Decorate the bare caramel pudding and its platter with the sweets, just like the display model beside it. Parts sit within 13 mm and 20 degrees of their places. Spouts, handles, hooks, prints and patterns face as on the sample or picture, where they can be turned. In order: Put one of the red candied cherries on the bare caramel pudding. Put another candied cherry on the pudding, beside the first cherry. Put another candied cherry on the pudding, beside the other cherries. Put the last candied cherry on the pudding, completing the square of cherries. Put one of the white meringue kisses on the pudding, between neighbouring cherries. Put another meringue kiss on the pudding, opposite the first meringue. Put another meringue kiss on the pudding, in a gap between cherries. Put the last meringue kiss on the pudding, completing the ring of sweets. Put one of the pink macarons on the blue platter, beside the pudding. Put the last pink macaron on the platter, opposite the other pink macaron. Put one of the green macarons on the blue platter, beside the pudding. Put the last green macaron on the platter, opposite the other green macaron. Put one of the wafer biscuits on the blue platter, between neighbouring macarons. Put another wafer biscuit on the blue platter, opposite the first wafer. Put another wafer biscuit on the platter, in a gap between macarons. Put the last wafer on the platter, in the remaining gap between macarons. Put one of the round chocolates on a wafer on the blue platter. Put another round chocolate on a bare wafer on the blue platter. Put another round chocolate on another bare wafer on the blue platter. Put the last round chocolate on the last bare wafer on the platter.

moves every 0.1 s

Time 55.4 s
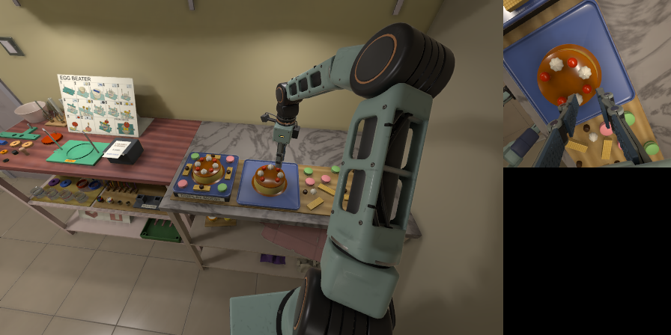C547 R532644394500600500536500593033e552529321

R548513475500513500500
R547515476499514500500
R546517476499514500500
R544519477500514500500
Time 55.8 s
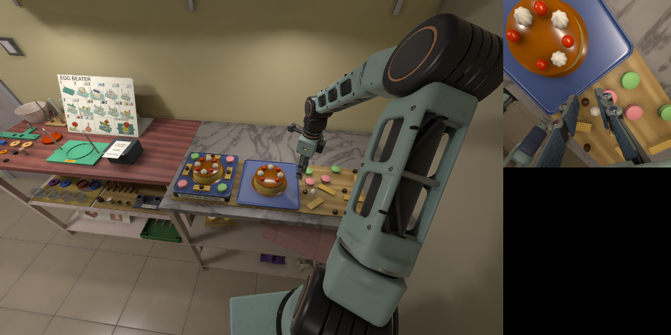C547 R553650383500600500554500584031e559526314

R538520479500513500500
R528519485499512499500
R517517491499510499500e509506502
R507510496500506499500e506504502
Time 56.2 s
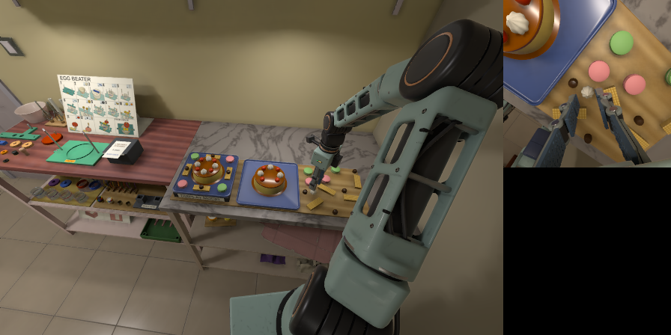C547 R564657377500600500567500574031e564528313

Re501501501
hold
hold
R499510501
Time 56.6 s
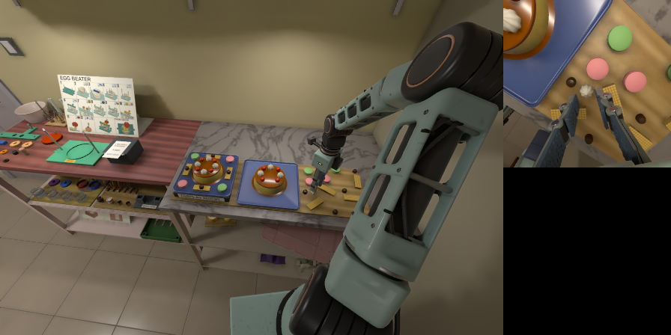C547 R566659376500600500570500572031e565528313

R498518502
R498519502
R499514500
R500508500
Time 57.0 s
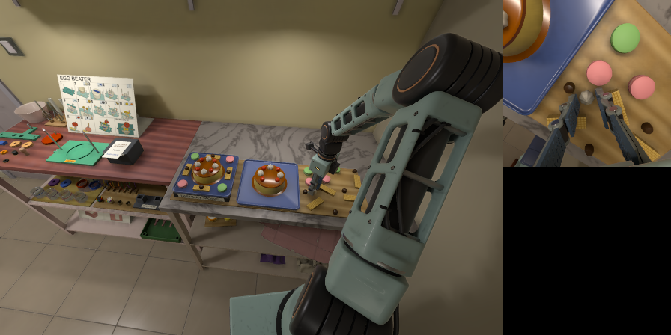C547 R565666377500600500569500572031e565532317

R500504500
hold
hold
R500500500500500500493
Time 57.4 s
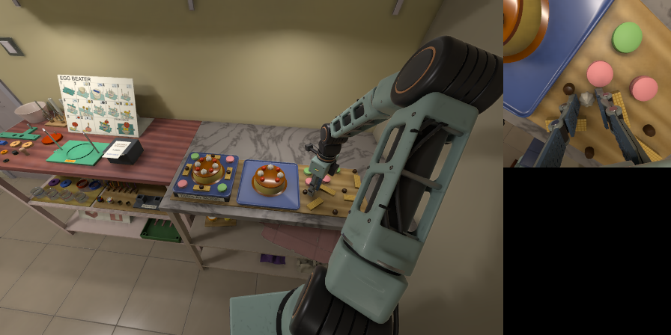C547 R565667377500600500569500572031e565532318

hold
hold
hold
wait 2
R500494500
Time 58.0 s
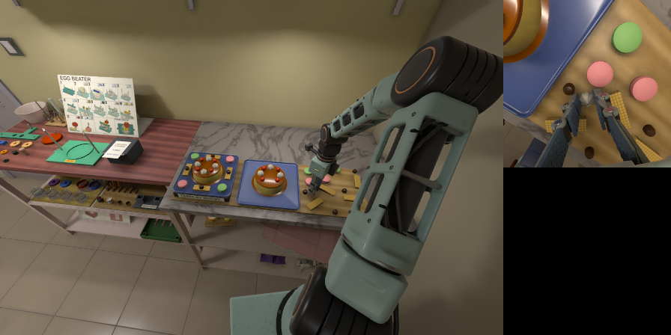C547 R565667377500600500569500572025e565532318

R500486500
R500476500500497500500
R498469500500495500500
R491464500500493501500
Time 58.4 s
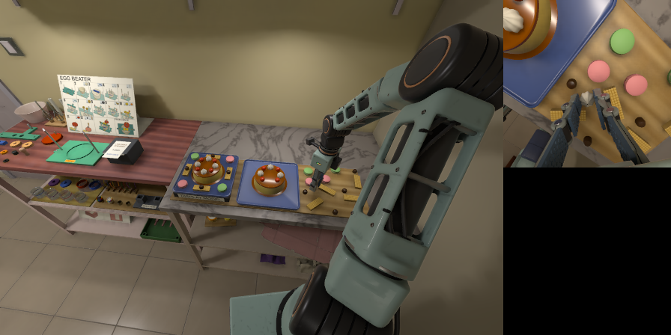C547 R565658377500600500567499574025e564527313

R481464501500492500500
R468474502500491500500
R457487503499491500500
R453494503499491500500
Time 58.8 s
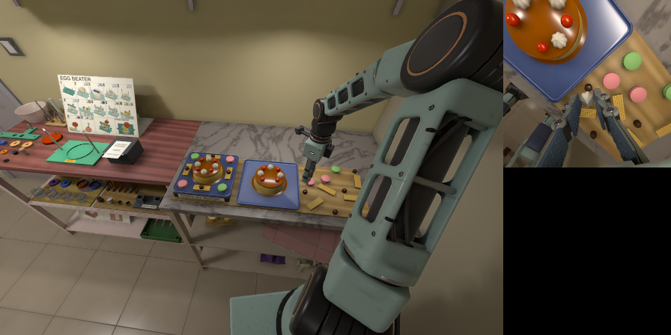C547 R552646378500600500557500582025e558522309

R452495503500491500500
R453496502500492500500
R453498502500492501500
R456503503500491501500
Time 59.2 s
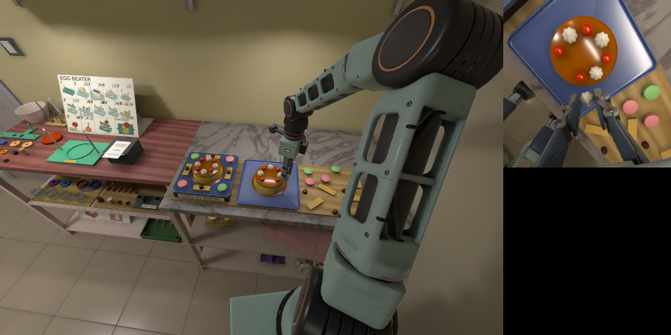C547 R534645379501600500547499588025e550521312

R461508502500491500500
R472513502500493500500
R486514501500494501500
R496510500500496501500
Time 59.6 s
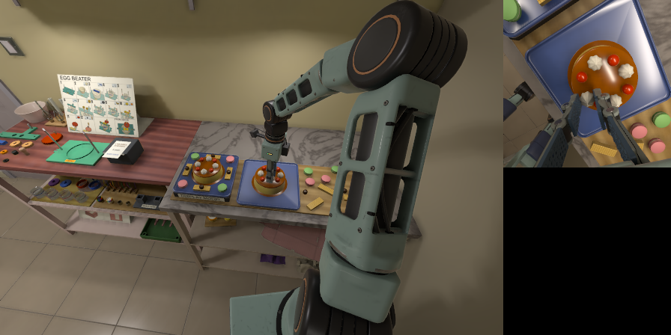C547 R519649380501600500536500593025e546524317

hold
R499500500
hold
hold
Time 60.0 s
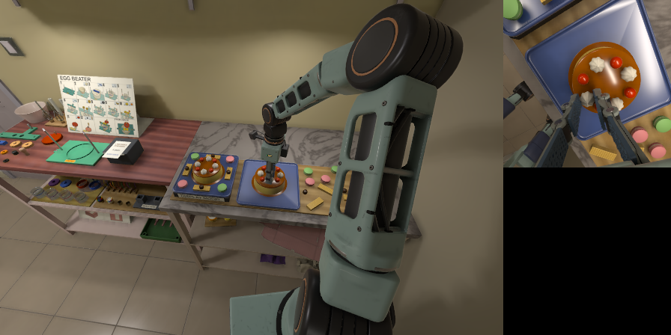C547 R518650380500600500534500594025e546524318

R500506500
R500511500
R500510500
R500505500500500500510
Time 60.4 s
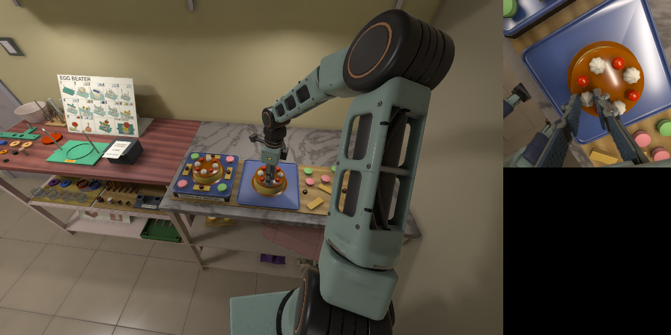C547 R519654380500600500534500594025e546526319

hold
hold
hold
hold
hold
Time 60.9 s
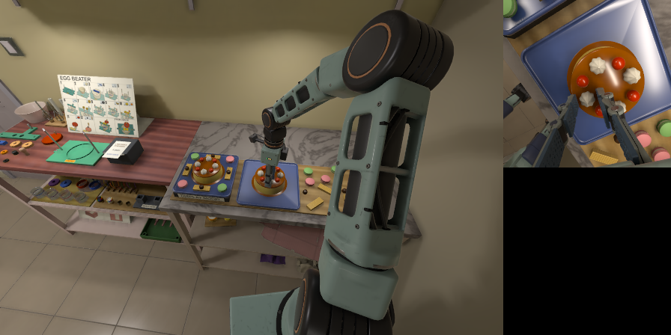C547 R519654380500600500534500594035e546526320

R500494500
R500486500500501500500
R500476500500503500500
R503469501500506500500e503489485
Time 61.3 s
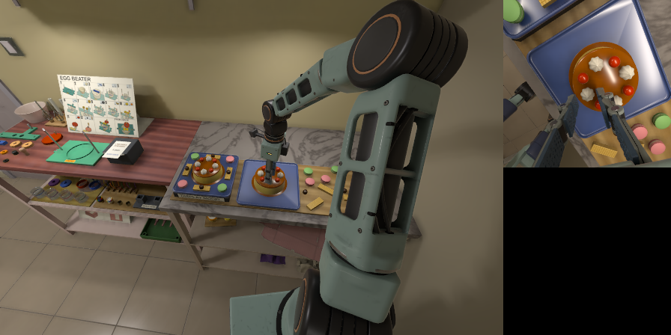C547 R519647380500600500537500593035e545523317

R515468504500508500500
R528473506500510500516
R538490508499511500500
R543506509499511500500
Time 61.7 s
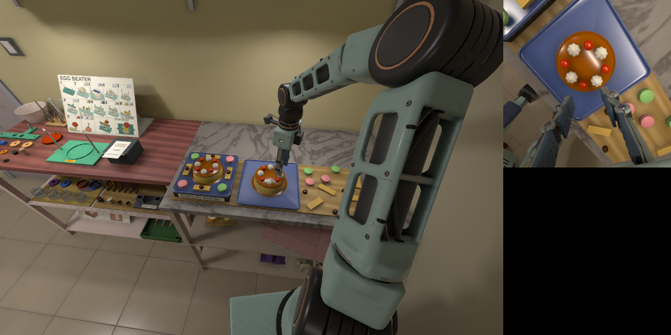C546 R531638383500600500550500586051e549520311

R544517510500510500500
R543520509500510500500
R542523509500510500500
R542525509500511500500
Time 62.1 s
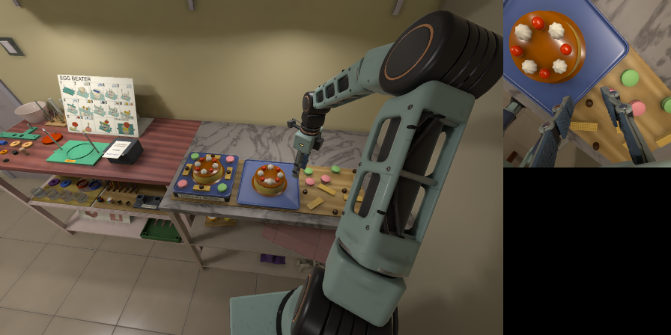C547 R550648386499600499563501578051e557526315

R538525508501510499500
R533525507501510499500
R522522505500509499500
R513517503500508499500
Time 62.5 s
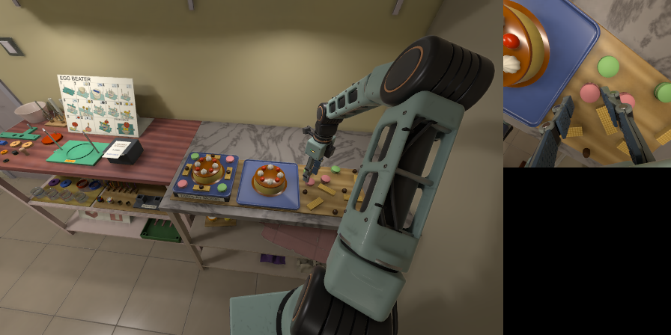C547 R562657389500600499573501569051e562533320

R505509501
R502503500501502500500
hold
R500499500500500500500
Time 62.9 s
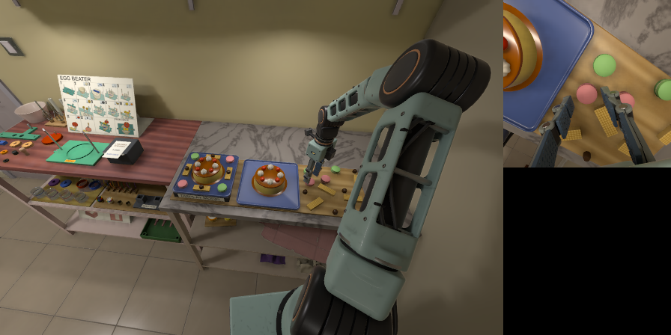C547 R564659389500600500576500565051e563534321

hold
hold
R500508500
R500516500
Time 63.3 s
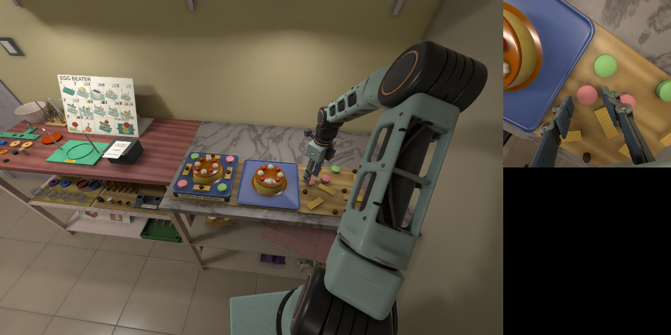C547 R563661389500600500575500566051e563534322

R500516500
R500511500
R500507500
R500504500
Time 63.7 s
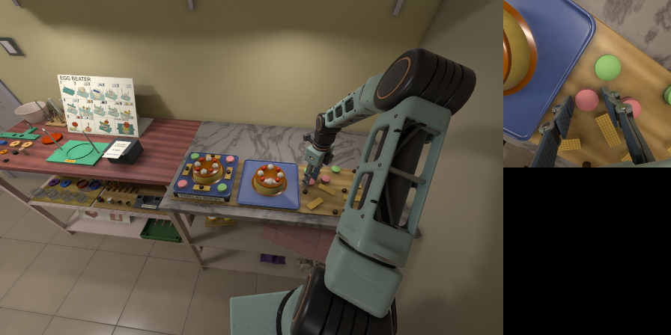C547 R563666389500600500575500566051e563537324

hold
hold
R501500500500500500489
hold
R500500500
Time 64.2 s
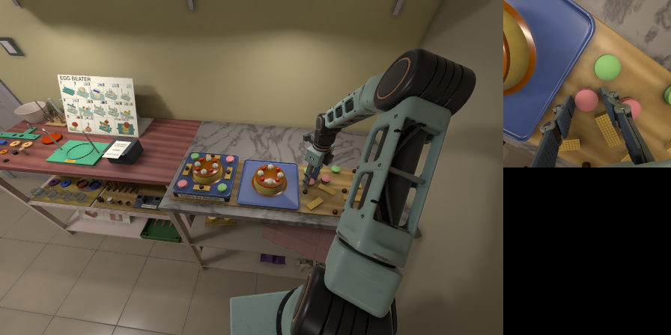C547 R564666389500600500575500566044e563537324

hold
hold
hold
R500493500
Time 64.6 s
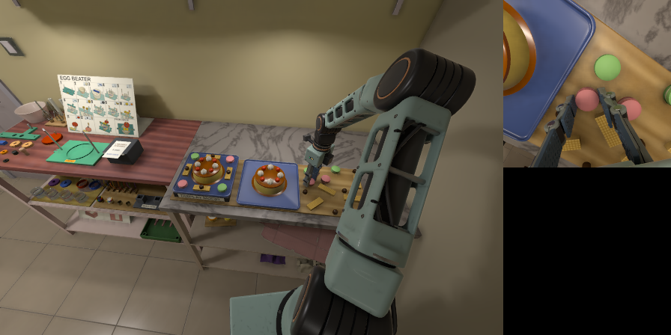C547 R563666389500600500575500566040e563537324

R499485499
R496474499500502500500
R491468498500505500500
R480464495500507500500
